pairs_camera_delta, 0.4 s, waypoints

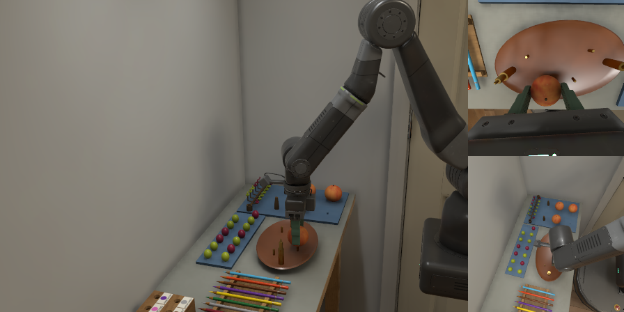R 168 206 1299, 5 94 33, 26 -34 91, 55. Camera 703, -5 -94 -34

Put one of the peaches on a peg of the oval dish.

position x=+0 y=+9 z=+3 rotation rx=+0.0 ry=+0.0 rz=+0.1 grip=-5
